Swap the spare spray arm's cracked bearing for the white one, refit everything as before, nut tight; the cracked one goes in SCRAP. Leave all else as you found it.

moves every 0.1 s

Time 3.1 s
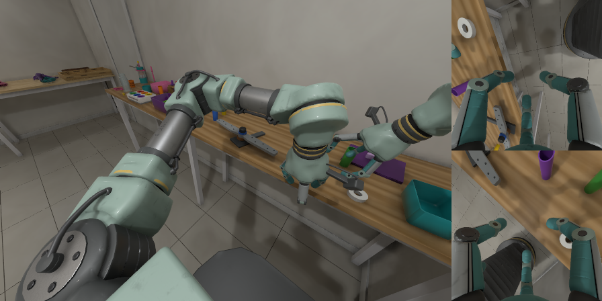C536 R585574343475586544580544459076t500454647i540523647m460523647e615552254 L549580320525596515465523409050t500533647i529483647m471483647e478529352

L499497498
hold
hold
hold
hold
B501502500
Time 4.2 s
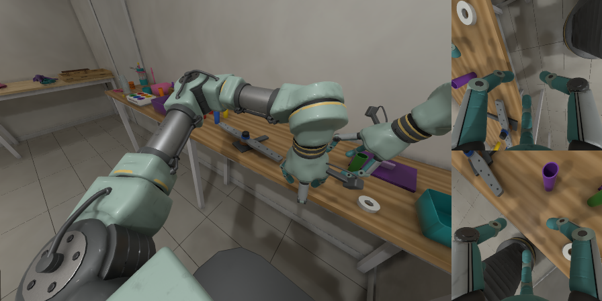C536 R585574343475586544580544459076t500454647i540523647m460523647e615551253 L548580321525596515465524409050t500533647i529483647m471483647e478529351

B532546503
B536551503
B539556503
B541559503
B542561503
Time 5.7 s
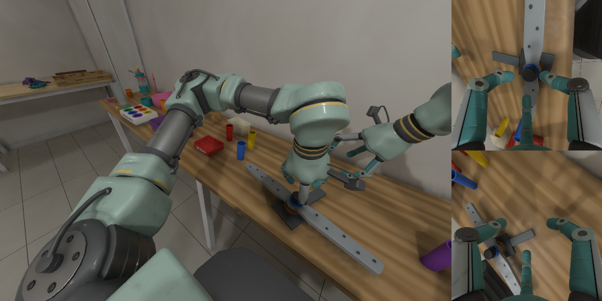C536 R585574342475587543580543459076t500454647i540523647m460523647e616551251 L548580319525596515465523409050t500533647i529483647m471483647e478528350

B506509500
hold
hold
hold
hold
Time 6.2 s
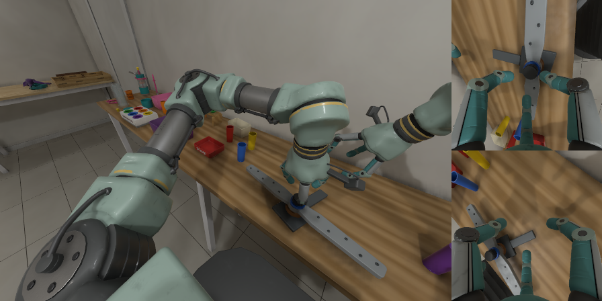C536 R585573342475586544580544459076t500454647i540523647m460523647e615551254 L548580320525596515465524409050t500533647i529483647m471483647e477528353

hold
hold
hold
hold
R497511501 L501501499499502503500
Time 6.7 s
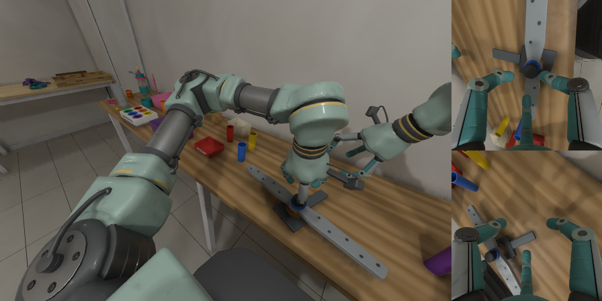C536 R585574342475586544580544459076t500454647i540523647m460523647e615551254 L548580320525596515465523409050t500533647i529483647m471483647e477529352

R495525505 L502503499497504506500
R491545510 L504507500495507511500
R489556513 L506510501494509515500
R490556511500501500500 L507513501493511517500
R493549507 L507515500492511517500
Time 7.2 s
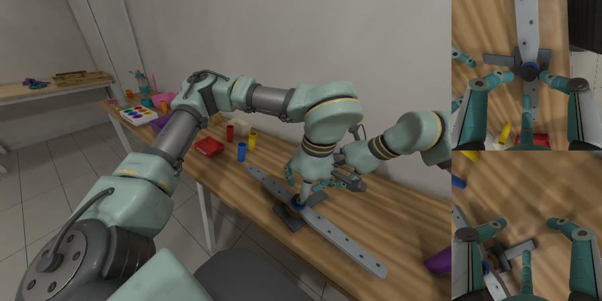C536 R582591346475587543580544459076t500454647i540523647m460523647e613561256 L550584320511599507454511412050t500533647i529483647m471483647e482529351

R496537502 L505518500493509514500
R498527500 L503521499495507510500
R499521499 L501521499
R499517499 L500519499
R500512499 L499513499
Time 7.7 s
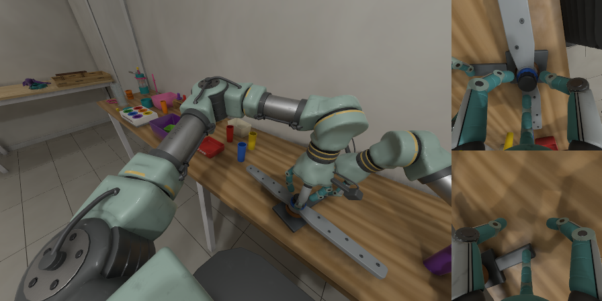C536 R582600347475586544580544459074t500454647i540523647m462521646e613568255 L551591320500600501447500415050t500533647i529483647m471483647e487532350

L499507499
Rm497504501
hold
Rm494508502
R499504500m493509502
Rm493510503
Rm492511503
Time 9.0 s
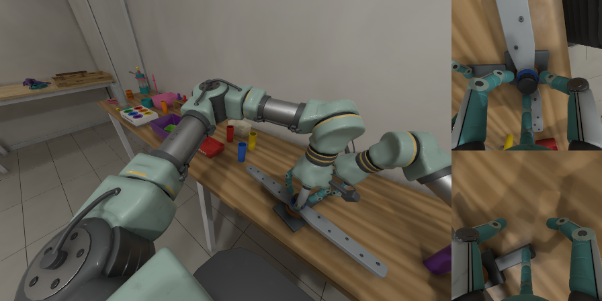C536 R582601347475587543580544458073t500454647i540523647m464519646e613568256 L551593321500600501447501415050t500533647i529483647m471483647e488533351

Rm487516502
Rm486516501
Rm486517501 Lt500495500i496503500m504503500
Rm485517501 L500499498
Rm484518501 Lt500495500i496503500m504503500
Rm484518500 Lt500495500i495502500m505502500
Rm483519500 Lt500495500i495502500m505502500
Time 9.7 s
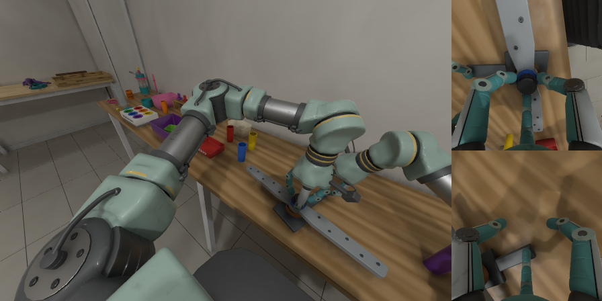C536 R582600347475587544580544458073t500454647i540523647m463521646e613568256 L551593320500600501447501415039t500527647i524486647m476486647e488533351

Lt500495500i495502500m505502500
Rm482519500 Lt500495500i495503500m505503500
Rm482519500 Lt500500499i495503500m504503500
Rm482520500 Lt500498499i498501499m501501499
Rm481520500 Lt500490496i488507494m512507494
Rm481520499 Lt500480492i478513487m522512487
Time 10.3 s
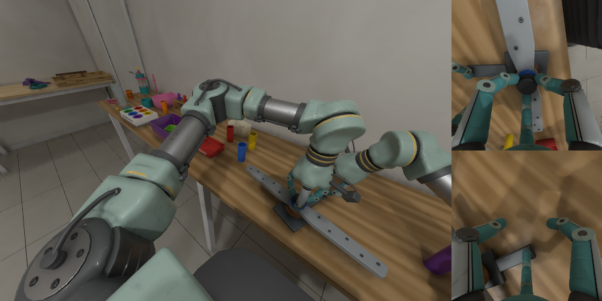C536 R582600347475587544580544458074t500454647i540523647m462521646e613568256 L551593320500600501447501415029t500523646i519488647m481489646e488533351

Rm480521499 Lt500475488i471517481m529516481
L500499499500497500500m527516482
Rm480521499 L500499499500492500500
Rm479521499 L500499499500488500500m525517483
Rm479522499 L500499499500485500500i472518481
L500499499500484500500
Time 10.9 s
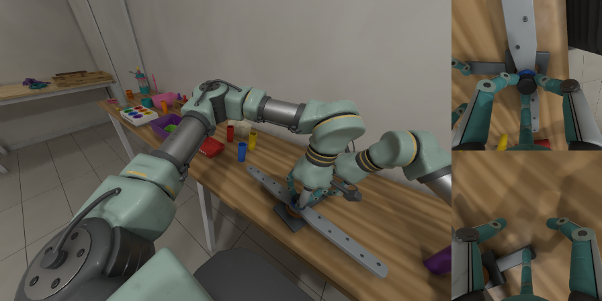C536 R582600347475586544580544458074t500454647i540523647m462522646e613568256 L551593320500600500454500411027t500522646i519489646m484488646e488534351

Rm478522498 L500499499500483500500
L500499499500483500500
Rm478523498 L500499499500483500500i470514481m523520483
Rm477523498 L500499499500483500500
L501499499500483500500i468511481m521521483
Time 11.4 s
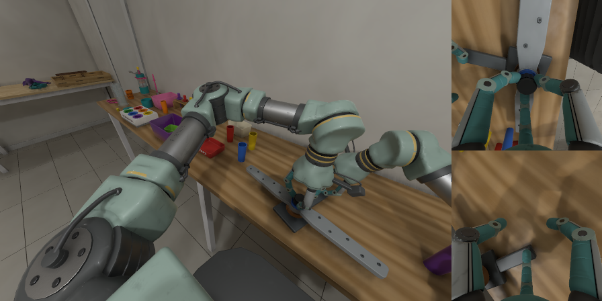C536 R582600348475586544580544458075t500454647i540523647m461522646e613568256 L551593320500600500472500404027t500522646i521492646m485487646e488535351

L501499499500482500500
L501499500500482500500i467509481m520523484
L500499500500473500500i467508481m519524483
L500499500500456500500i467506482m518525484e503511501
Rm480519499 L500499500500439500500
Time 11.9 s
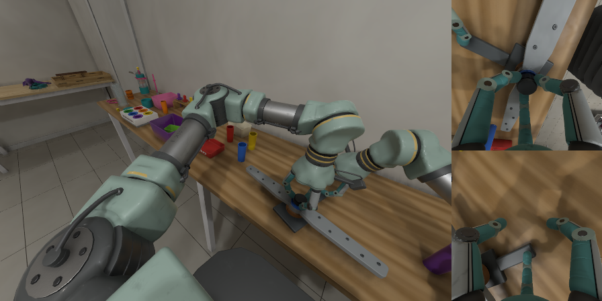C536 R582600347475587543580544458078t500454647i540523647m458525646e613568256 L551593320500600500503500400027t500522646i521494646m486486645e488536352

L500499500500427500500t501477488i466505481m518526483
Rm481518499 L500499500500422500500e503518502
L499499499500421501500t501477488i471509483m524523482
Rm482517500 L498499499500420501500t501477488i475512484m527519482
Rm483517500 L498499498500420501500i478514485m530515482e505522501
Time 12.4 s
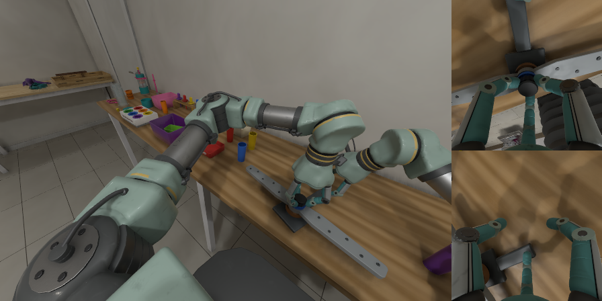C536 R582599347475587543580543458078t500454647i540523647m458525646e613567256 L551593321500600500577500437027t500522646i513487645m477494646e489542352

Rm483516500 L499499498500420500500
Rm484516500 L499499498500421500500i478515485m531514482
Rm484515500 L500499498501421500500
Rm485515501 L500499499500421500500
Rm485514501 L500499499500421500500m531514481
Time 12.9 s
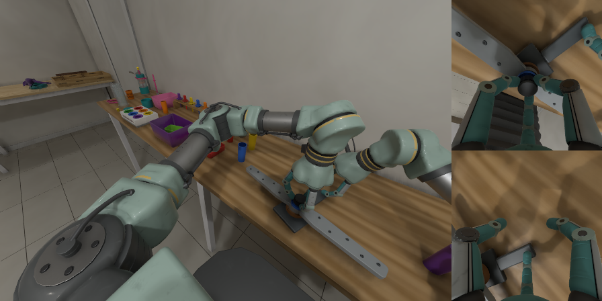C536 R582600347476587543580543458078t500454647i540523647m458525646e613567256 L551593321500600500591500542027t500521646i515488645m478492646e491550353

L501499499500420500500
Rm485514501 L501499500500420500500i477516484e505509499
Rm485513500e498514499 L501499500500420501500e503502499
Rm486513500 L501499500500421500500e500499500
L501499500500421500500e500500500
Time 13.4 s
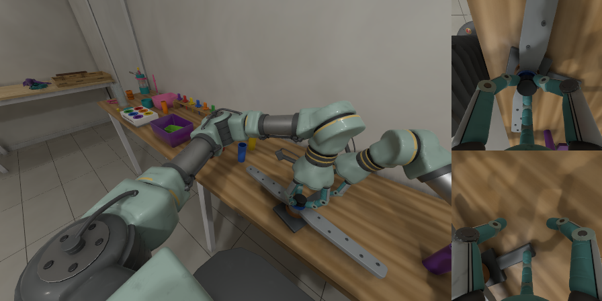C536 R582600347475587543580543458077t500454647i540523647m459525647e613568257 L551593320500600500511500599027t500521646i517489646m480490646e492554352

Rm486512500 L500499501500421500500e502501500
L500499501500420500500e501500500
Rm487512500 L500499501500432500500
L500499501500454500500
Li473513483m528517481
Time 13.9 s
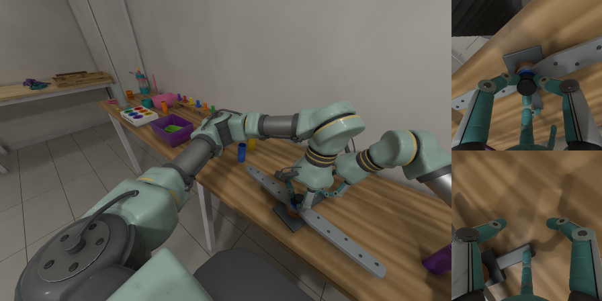C536 R582600347475587543580543458077t500454647i540523647m459524647e612569257 L551593320500600500431500572026t500521646i518490646m481489646e492555352

Rm487512501
Rm488512501
Rm488511501
hold
Lt500489495i485507493m516509492
Rm489511501 Lt500499500i499500500m501500500
L501499501501501500500t500502500i501499500m499499500
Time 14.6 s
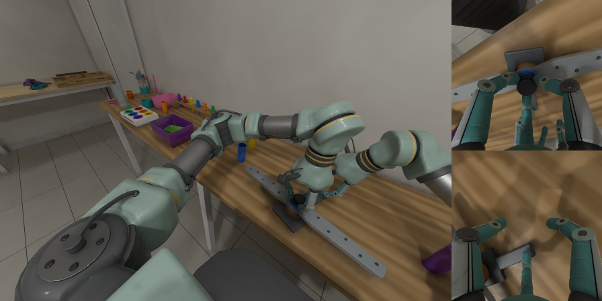C536 R582600347475587543580543458077t500454647i540523647m459524647e612569257 L551593321500600500422500562029t500522646i519489646m480488646e492555352

Lt500503500i502499500m498499500
Rm489510501 Lt500503500i502499500m497499500
Rm490510501 L500500500500501500500t500505500i503498500m496498500
L499500500500512500500i504497500
L499499500500532500500
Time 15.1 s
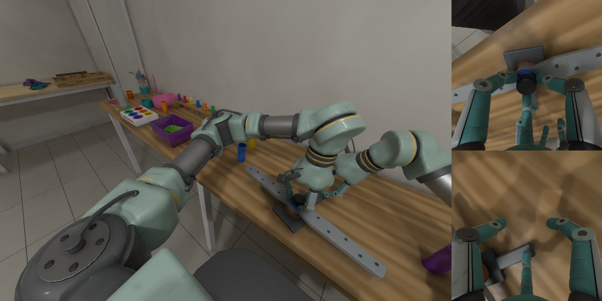C536 R582600347475587542580543458077t500454647i540523647m459523646e612569257 L551593321500600500425500566039t500528646i524486646m476486646e492555352

L499499500500552500500i502499500
L499499500500566500500m499499500
Rm491510501 L500499500500572500500
L500499499500574501500
L500499499500575501500
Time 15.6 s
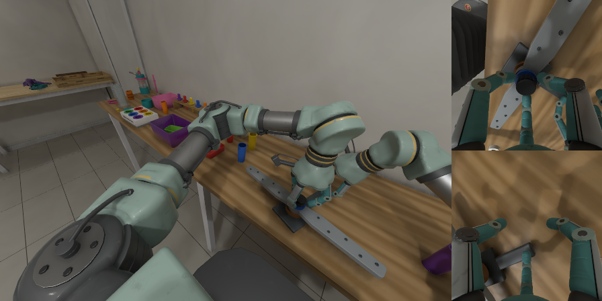C536 R582600347475587542580543458077t500454647i540523647m459523646e612569257 L551593321500600501498499600042t500528646i525485646m475485647e490548353

L500499500500576500500
L499499500499576500500
Rm492510502 L499499500499576500500
L499499500500576500500
L499499500500576500500
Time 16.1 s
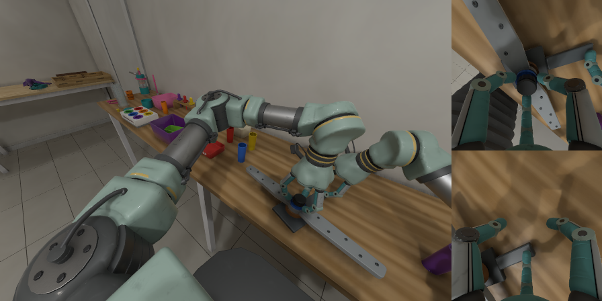C536 R582601347475587542580543458077t500454647i540523647m459523646e612569257 L551593320500600500582500557042t500528646i525485646m475485647e489541352

L500499500500576500500e498487498
L499499500500575500500
L500499500500575500500
L500499500500576500500
Rm492510502 L500499501500576500500
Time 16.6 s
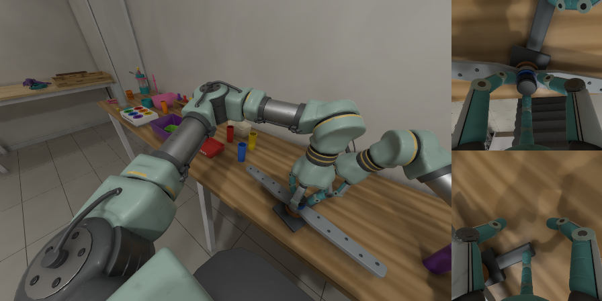C536 R582600347475587542580543458076t500454647i540523647m460523646e612568257 L551593320500600500594500465042t500528646i525485646m475485647e488535351

L499499500500576500500
L499499500500576500500
L499499500500576500500
L500499500500576500500
L500499500500576501500
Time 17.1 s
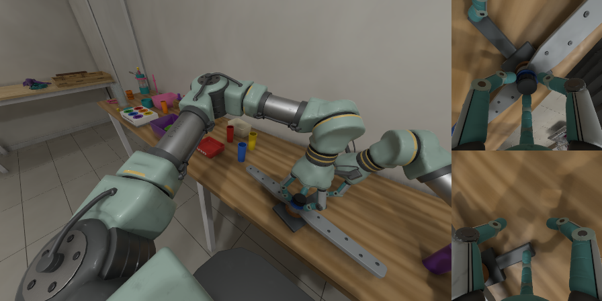C536 R582600347475587542580543458076t500454647i540523647m460523646e612568257 L551592321500600501532500405042t500528646i525485646m475485647e488529350

L500499500500576500500
Rm493509502 L500499500500576500500
L499499500499576500500
L499499500500576500500
L499499500500564501500
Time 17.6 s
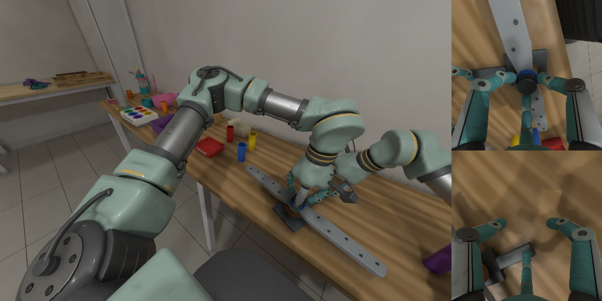C536 R582600347475587542580543458076t500454647i540523647m460523646e612568257 L551592321500600500432500426042t500528646i525485646m475485647e487525349

L500500500500543500500
L500499500
L500500500500509500500
hold
Rm493509503
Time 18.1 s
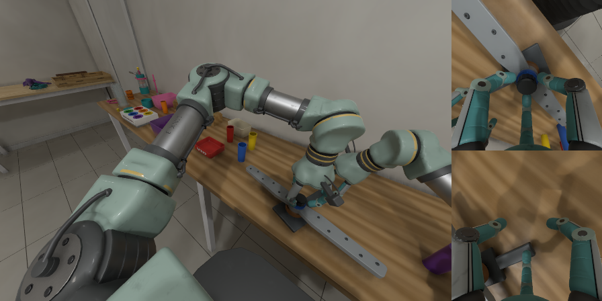C536 R582600347475587542580543458076t500454647i540523647m460523646e612568257 L551592321500600500414500448042t500528646i525485646m475485647e487524349

hold
Lt500496500i496502500m504502500
hold
Li496502500m504502500
Rm493509501 Lt500496500i496502500m504503500
Lt500496500i496502500m504503500
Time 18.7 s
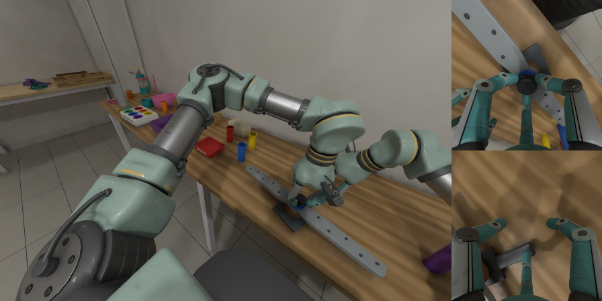C536 R582600347475587542580543458076t500454647i540523647m460523647e612568257 L551592321500600500414500448033t500524646i521488646m479488647e487524349

Lt500496500i496502500m504503500
Lt500497499i496503498m505503498
Lt500488495i485509492m516509492
Lt500480490i475515484m525515484
Lt500477488i472516482m528516481
L499499500500488500500e501507502
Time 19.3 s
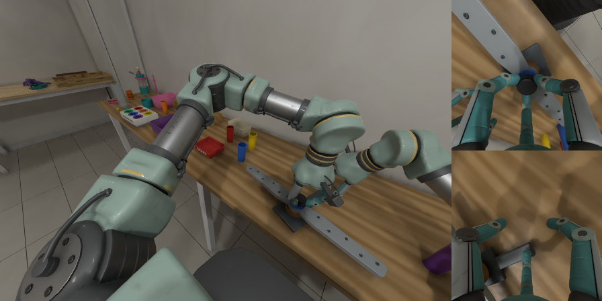C536 R582600347475587542580543458076t500454647i540523647m460523647e612568257 L551593321500600500414500448027t500522646i519490646m482489646e487524349

L499498500500468500500
L500498501500447500500
L500498501500433500500
L500498500500427500500
L500498500500425500500
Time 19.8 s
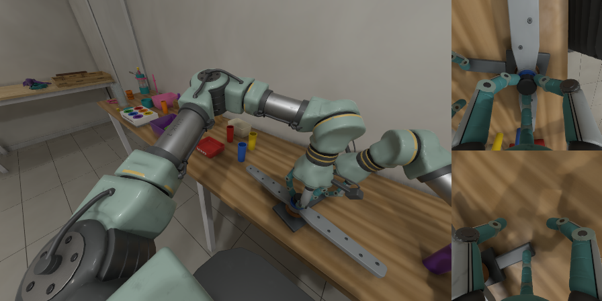C536 R582600347475587542580543458076t500454647i540523647m460523647e612568257 L551592321500600500467500406027t500521646i519490646m482489646e488527350

Rm493509501 L500498500500424499500
L500498500500424500500
L500498500500424499500
L500498501500424500500
L500498500500424500500
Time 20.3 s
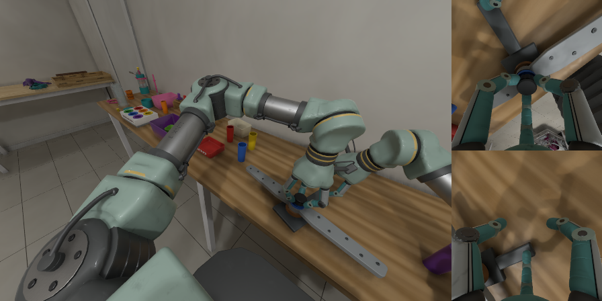C536 R582600347475587542580543458076t500454647i540523647m460523646e612568257 L551592320500600500551500414027t500521646i518489646m482489646e488531351

L499499500500424500500
L500498500500424500500m526517483
L500498500500424500500
L500498500500424500500e502516503
L500498500500424500500
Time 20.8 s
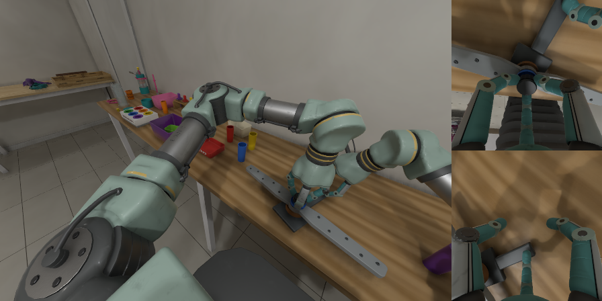C536 R582600347475587542580543458076t500454647i540523647m460523646e612568257 L551592321500600500600500504027t500521646i518489646m482489646e488535352

L500499500500424500500
Rm493509502 L500499500500424500500
L500499500500424500500
L500498500500424500500
L500498500500424500500
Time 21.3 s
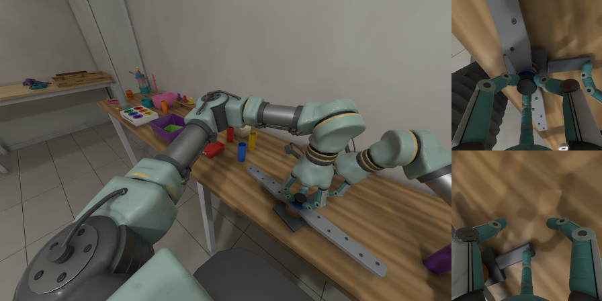C536 R582600347475587542580543458076t500454647i540523647m460523646e612568257 L551592320500600500561500579027t500521646i518489646m482489646e489541352

L500498500500424501500e506518500
Rm493509503 L500498500500424500500
L500499500500424500500
L500499500500424500500
L500498500500424500500
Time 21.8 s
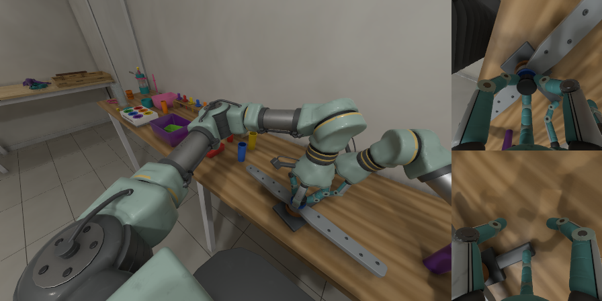C536 R582600347475587542580543458076t500454647i540523647m460523647e612568257 L551592321500600500459500591027t500521646i518489646m482489646e490548353

Rm493510502 L500498500500435500500
L500498500500456500500
hold
hold
L499499500
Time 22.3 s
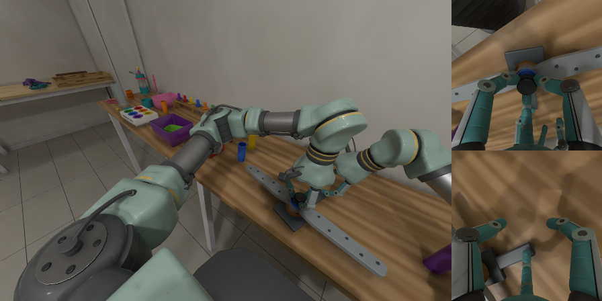C536 R582600347475587542580543458076t500454647i540523647m460523647e612568257 L551592321500600500422500562027t500521646i518489646m482490646e492551352

Rm492510501
hold
Lt500489495i486508493m514509493
L499499500500501500500t500501500i500501500m501500500
Lt500502500i501499500m499499500
Lt500502500i502499500m498499500
Lt500503500i503498500m497499500
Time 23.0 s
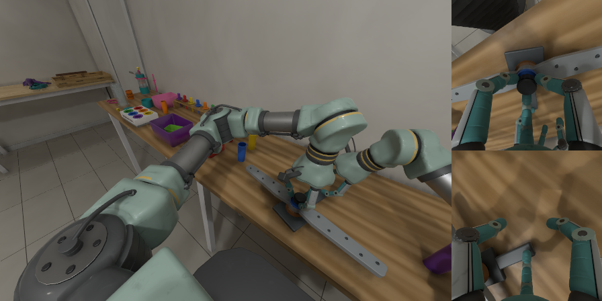C536 R582600347475587542580543458076t500454647i540523647m460523647e612568257 L551592321500600500422500563032t500524646i521488646m479488647e491551353

L500499500t500504500i504498500m496498500
L500499500500512500500i504498500m496498500
L500499500500533500500m497498500e499494500
L500499500500554500500t500501500
L500499500500568500500
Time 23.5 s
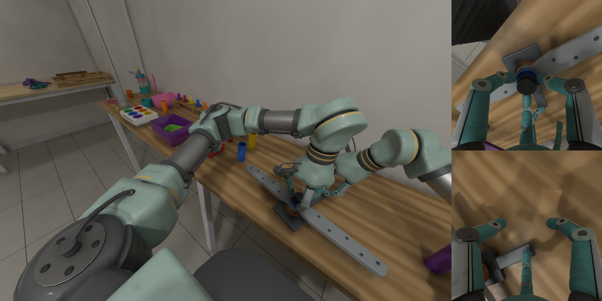C536 R582599347475587542580543458076t500454647i540523647m460523646e612568257 L551591321500600500446500584041t500528646i525486646m475486647e491550353

L500499500500575500500
L499499500500577500500
L499499500500578500500
L499499500500579500500
L499499500500579500500
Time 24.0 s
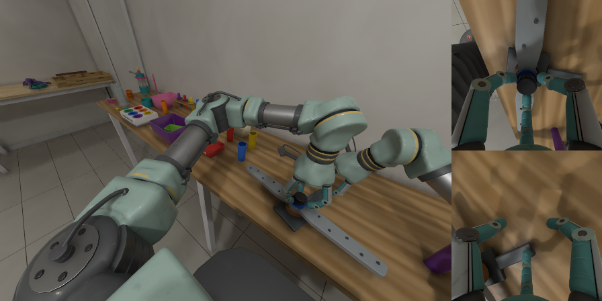C536 R582599347475587542580543458076t500454647i540523647m460523646e612568257 L551591321500600500541500591041t500528646i525486646m475486647e489542352

L500499500500579500500e497484499
L500499500500579500500
L500499500500579500500
L499499500500579500500
L499499500500578500500
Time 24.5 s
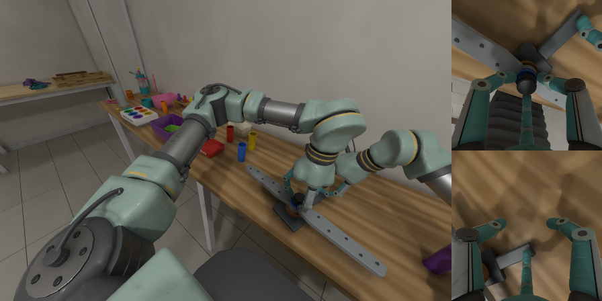C536 R582600347475587543580543458076t500454647i540523647m460523646e612568257 L551592321500600500597500523041t500528646i525486646m475486647e488536352

L499499500500578500500
L500499500500578500500
L500499500500579500500e500489497
L500499500500579500500
L500499500500579500500
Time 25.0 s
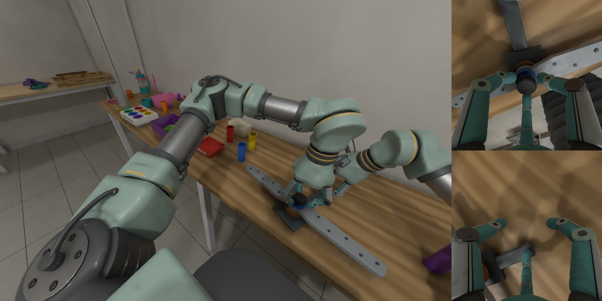C536 R582600347475587542580543458076t500454647i540523647m460523646e612568257 L551592320500600500564500423041t500528646i525486646m475486647e488531351

L500499500500579500500
L499499500500579500500
Rm492510502 L499499500500579500500
L499499500500567500500
L500499500500545500500
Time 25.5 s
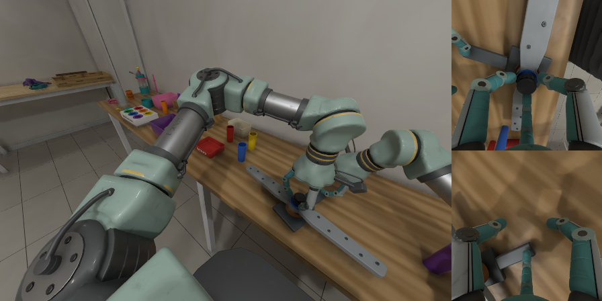C536 R582600347475587543580543458076t500454647i540523647m460523646e612568257 L551592321500600500473500404041t500528646i525486646m475486647e487526349

L500499500500524500500
hold
hold
hold
hold
L499501501t500496500i496502500m505502500
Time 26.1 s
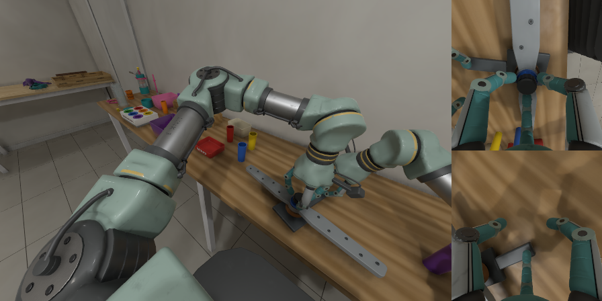C536 R582600347475587542580543458076t500454647i540523647m460523646e612568257 L551592321500600500460500408041t500528646i525486646m475486647e487526349

L499502501
Lm505503500
L499501501t500496500i496502500m504503500
Lt500496500i496502500m504503500
Lt500501500i496502500m501500500
Rm491510502 Lt500496498i494503497m507504497
Lt500487494i484510491m518510490
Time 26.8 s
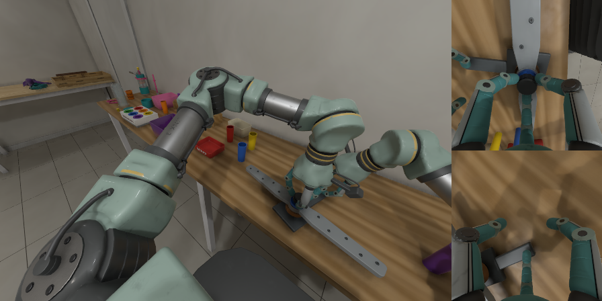C536 R582600347475587543580543458076t500454647i540523647m460523646e612568257 L551592321500600500460500408031t500525646i520488647m480489647e487526349

Lt500478489i474515483m527516482
L500499500500496500500t500477488i473516482m528516481
L500499500500478500500t500478489m527516482
L500499500500457500500i474515483
L500499500500439500500
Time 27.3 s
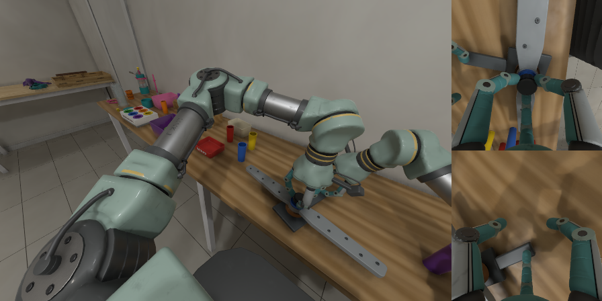C536 R582600347475587542580543458076t500454647i540523647m460523646e612568257 L551592321500600500475500403027t500522645i519490645m483489646e487527350

L500498500500430500500i473514483
L500498500500426500500e501514504
L500498500500425500500
L500499500500424500500
L500499501500424500500
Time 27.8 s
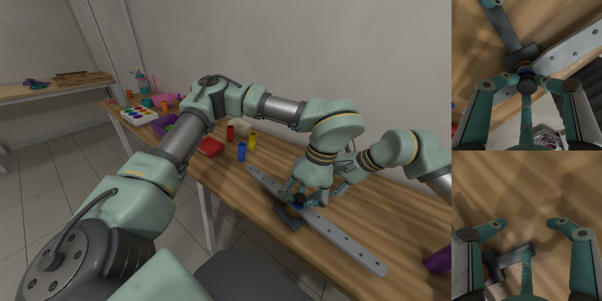C536 R582600347475587543580543458076t500454647i540523647m460523646e612568257 L551592321500600500562500421027t500522645i519490645m483489646e488531351

L500499501500424500500
L500498501501424500500m525517482
L501499501501424500500
L501499500501424500500
L501499500500424500500
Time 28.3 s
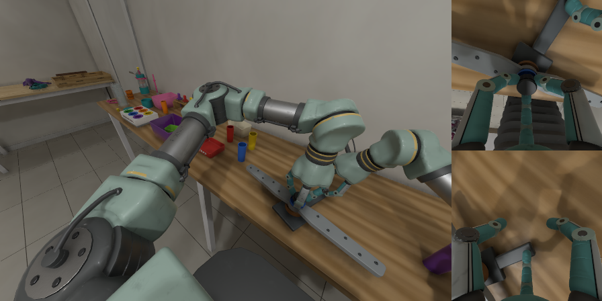C536 R582600347475587543580543458076t500454647i540523647m460523647e612568257 L551592321500600500600500507027t500522645i519490645m483489646e488535352

L500499500500424500500e502518503
L500498500500424500500
Rm490510501 L500499500500424500500
L500498500500424500500
L500499500500424500500i472514483m525518483
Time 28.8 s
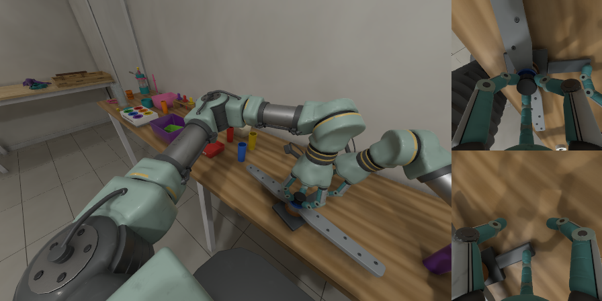C536 R582600347475587543580543458076t500454647i540523647m460523646e612568257 L551592321500600500550500586027t500522645i519490645m483489646e489542353

L500499500500424500500
L499499500500424500500e505519500
L499499500500424500500
L499499500500424500500
Rm490511502 L499499499500424500500
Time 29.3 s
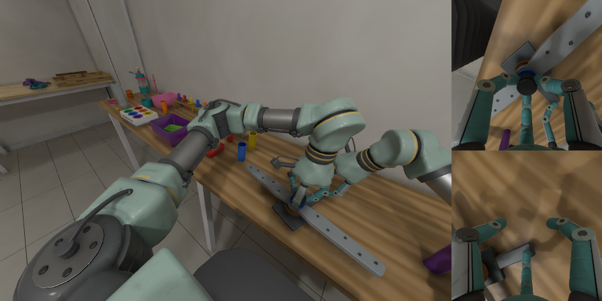C536 R582600347475587543580543458076t500454647i540523647m460523646e612568257 L551592321500600500457500590027t500522645i519489645m482490646e490548353

L499499499500424500500e508522498
L499499499500424500500
L499499499500427500500
L499499499500445500500
hold
